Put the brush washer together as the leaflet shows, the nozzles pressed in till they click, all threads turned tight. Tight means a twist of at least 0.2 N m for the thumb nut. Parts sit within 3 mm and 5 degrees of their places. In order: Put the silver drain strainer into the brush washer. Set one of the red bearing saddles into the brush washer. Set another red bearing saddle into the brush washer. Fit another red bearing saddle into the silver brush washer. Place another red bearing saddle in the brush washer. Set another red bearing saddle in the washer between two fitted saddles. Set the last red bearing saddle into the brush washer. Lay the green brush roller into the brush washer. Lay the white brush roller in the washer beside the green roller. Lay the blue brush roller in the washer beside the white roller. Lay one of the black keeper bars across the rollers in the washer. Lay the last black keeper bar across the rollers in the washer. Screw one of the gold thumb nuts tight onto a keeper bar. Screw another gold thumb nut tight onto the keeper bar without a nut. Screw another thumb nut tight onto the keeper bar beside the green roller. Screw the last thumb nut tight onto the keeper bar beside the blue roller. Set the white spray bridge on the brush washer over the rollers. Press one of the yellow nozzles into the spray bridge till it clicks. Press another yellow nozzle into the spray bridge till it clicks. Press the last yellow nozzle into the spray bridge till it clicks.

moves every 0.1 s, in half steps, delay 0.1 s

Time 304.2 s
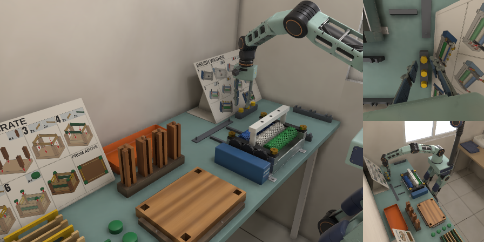C526 R571641585500600500411500546040e598535510

R498530502
R500518500
hold
hold
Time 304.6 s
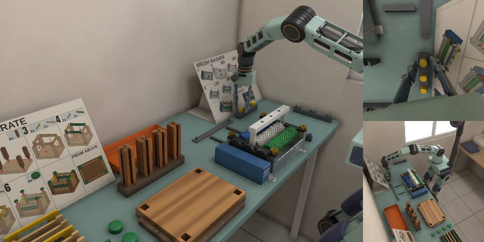C526 R571647586500600500411500546040e597539511

R500500500500500500460
R500500500
hold
hold
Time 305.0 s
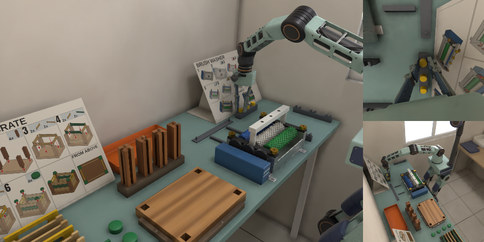C526 R571647586500600500411500546023e597539511

hold
hold
hold
hold
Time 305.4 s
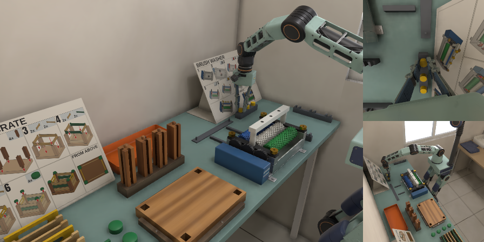C526 R571647586500600500411500546022e597538511

R500484500
R500468500
R500462500
R502464498
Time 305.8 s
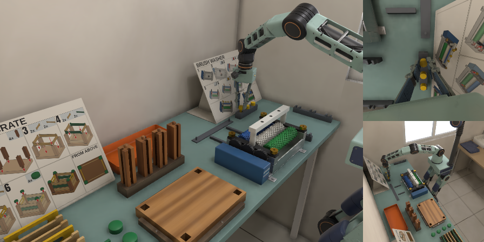C526 R571642586500600500411500546022e597536511

R500458484498496500500
R500452463500492500500
R501452432500488500500
R503454403500482498500e501426422
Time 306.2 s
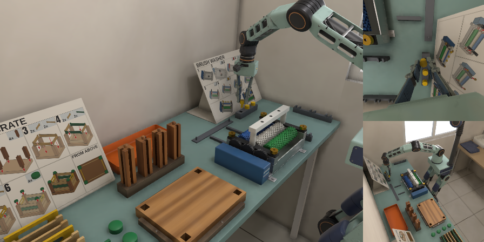C526 R571633580499600500409499542022e598529506

R503454393500480498500
R502456391498480498500
R502456391498480498500
R502454391498480498500
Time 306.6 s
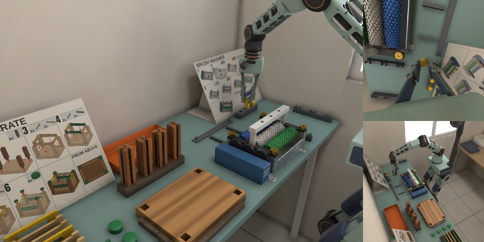C526 R571623556499600500404499528022e601511488

R503454393498480498500
R503456393498480498500
R503456393500480498500
R502454391500480498500
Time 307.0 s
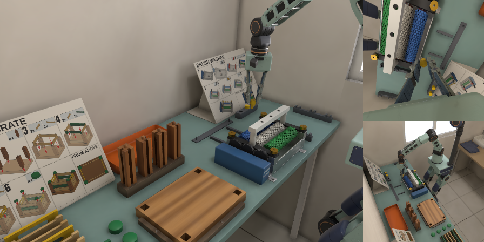C526 R572613532499600500401499513022e611497472

R500454391498480498500
R501458393498480498500
R503468393498478498500
R502482399498480498500
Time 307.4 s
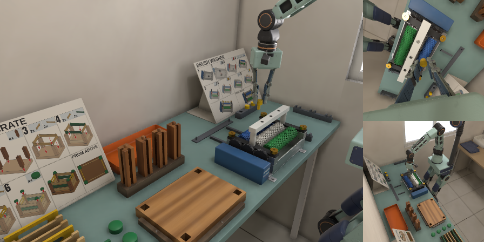C526 R572604508499600500400499497022e627488460

R502512434500488498500
R500538471
R499534494498500500500
R498514500
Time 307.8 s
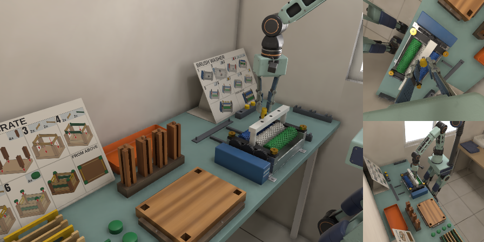C526 R573607496501600500401501489022e632486457

R500504500
hold
hold
hold
hold
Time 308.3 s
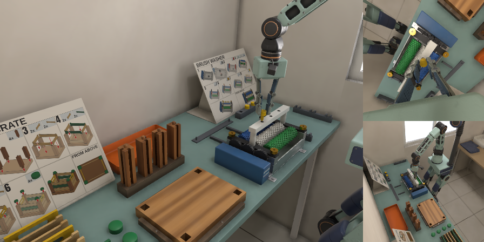C526 R573608496500600499401500489022e631486457

R502506502
R502514502
R502520500e482506494
R502524500
R500524500
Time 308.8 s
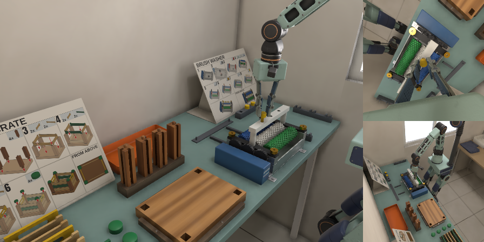C526 R573611496500600499401500490022e629487457

R500524500
R500522500
R500526500
R500526500
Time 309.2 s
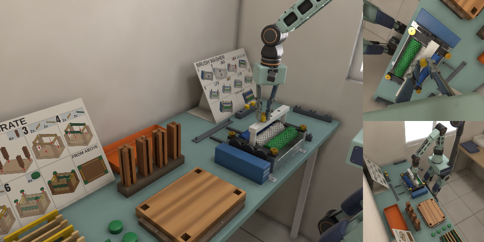C526 R573614496500600499401499490022e626487456

hold
hold
R500508502
R500502502
